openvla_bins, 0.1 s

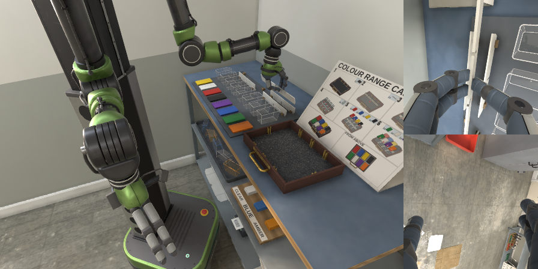R -99 222 499, 40 91 13, 45 -7 -89, 126, tips 0 -75 146, 12 74 147, -12 74 147. L 356 -213 1077, 51 58 63, -80 59 10, 0, tips 0 7 144, 12 -6 146, -12 -6 146. Base. Camera 643, -9 -79 -60

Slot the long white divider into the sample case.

128 128 128 128 128 128 255 128 128 128 128 128 128 128 128 128 132 139 113 127 126 129 0 128 128 128 128 128 128 128 128 128 128 128 128
